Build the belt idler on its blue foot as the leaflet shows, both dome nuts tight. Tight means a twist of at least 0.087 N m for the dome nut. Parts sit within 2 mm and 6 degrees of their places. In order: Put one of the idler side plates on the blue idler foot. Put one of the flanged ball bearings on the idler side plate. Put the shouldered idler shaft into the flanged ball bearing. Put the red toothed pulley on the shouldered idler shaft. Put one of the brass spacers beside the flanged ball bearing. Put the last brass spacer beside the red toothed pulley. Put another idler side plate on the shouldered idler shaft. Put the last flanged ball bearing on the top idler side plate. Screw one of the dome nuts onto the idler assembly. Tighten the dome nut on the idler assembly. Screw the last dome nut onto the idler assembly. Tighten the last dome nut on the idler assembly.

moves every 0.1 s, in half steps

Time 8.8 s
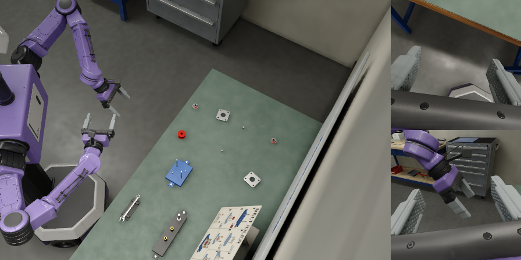C560 R426856467506507600599487494094e380831344 L438896503555582483470500405094e374834588

B500500583
B500500580
R499500499 B500500576
B500500571
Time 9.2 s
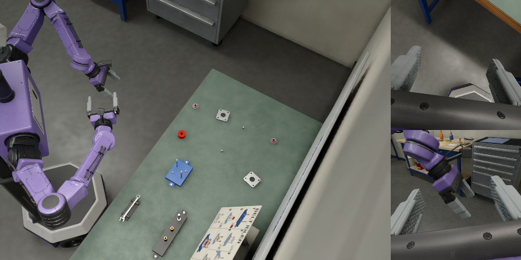C560 R423856490484507598598487517094e406831359 L426896528557582496492500400094e345834596

B500500565
B500500560
B500500554
L500500497 B500500548
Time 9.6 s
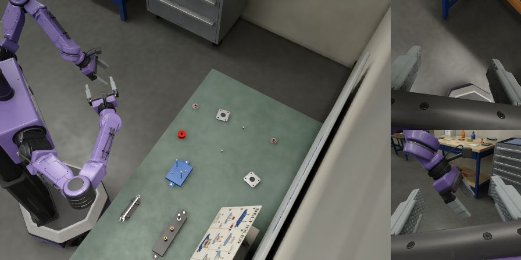C560 R418856505469507595594487532094e423831374 L415896543557582505508500400094e322834598

R501500499 B500500540
B500500533
L501500499 B500500526
R500500497 B500500519
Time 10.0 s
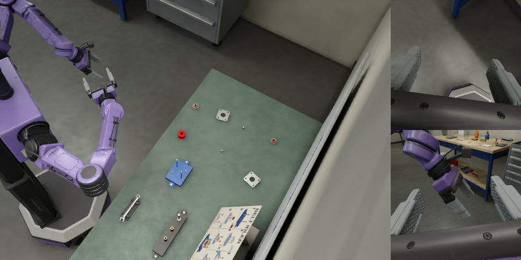C560 R413856515458507590590487543094e431831385 L406896552556582511520500402094e310834597

B500500511
R500500497 L501500499 B501500502
B504500493
B510500483
